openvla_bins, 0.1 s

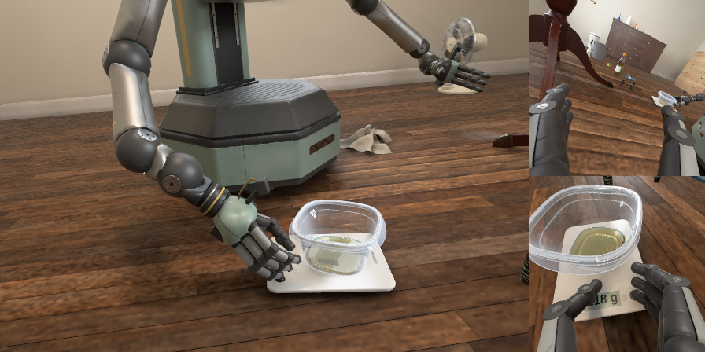R 38 141 623, 78 61 14, -15 40 -91, 42, tips 0 -31 145, 23 29 147, 0 29 147, -23 29 146. L 646 -323 1126, 2 46 -89, -97 -20 -13, 126, tips 0 76 145, 23 -74 147, 0 -74 147, -23 -74 147. Camera 430, -7 -92 -40

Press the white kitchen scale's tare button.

128 128 128 128 128 128 85 128 128 128 128 128 128 128 128 128 128 128 128 128 128 128 128 128 128 255 128 128 128 128 128 128 128 128 128 128 128 128
